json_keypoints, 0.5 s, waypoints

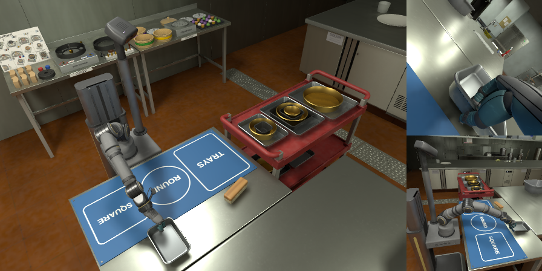R 661 -84 834, 16 1 -99, 97 16 16, 0, tips 14 24 106, 17 35 96, 5 35 91. Base. Camera 1370 -293 1990, -63 41 -66, 58 81 -5
{"arm": {"points": [641.6, -85.1, 952.8, 650.9, -85.2, 832.7, 670.3, -81.9, 835.9], "thumb": [14.2, 23.8, 106.1], "index": [16.8, 35.1, 96.0], "middle": [4.5, 34.6, 91.4]}, "base": [0.0, 0.0, 0.000]}

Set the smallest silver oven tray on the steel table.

{"arm": {"points": [662.8, -81.5, 933.5, 651.2, -86.4, 813.8, 670.9, -83.1, 813.4], "thumb": [14.6, 38.4, 102.7], "index": [16.7, 28.1, 90.9], "middle": [5.4, 29.9, 86.7]}}
